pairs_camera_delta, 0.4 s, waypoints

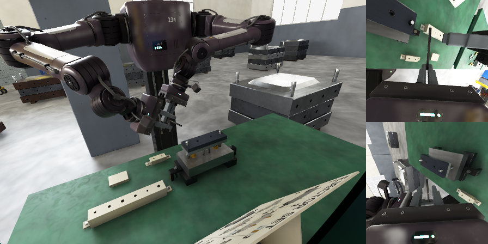R -44 -2 559, 66 22 72, -37 93 5, 25. L -67 -11 641, -37 93 5, -66 -22 -71, 4. Base. Camera 481, -7 -89 -45

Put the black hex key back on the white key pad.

R: position x=+24 y=+10 z=+27 rotation rx=+0.7 ry=-0.6 rz=+0.4 | L: position x=+0 y=+0 z=+0 rotation rx=+0.0 ry=+0.1 rz=+0.0 grip=-4 | base forward=+0 left=+0 turn_left=+0.0
